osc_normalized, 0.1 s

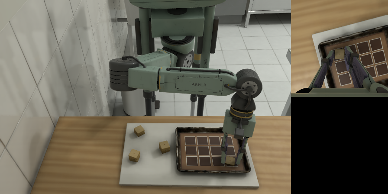R 668 157 38, 31 -9 -95, -26 -97 0, 31. Camera 1178 -46 772, -73 -7 -68, -5 100 -6

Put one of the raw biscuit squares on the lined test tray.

[0.000, 0.000, 0.000, 0.000, 0.000, 0.000, 0.57]
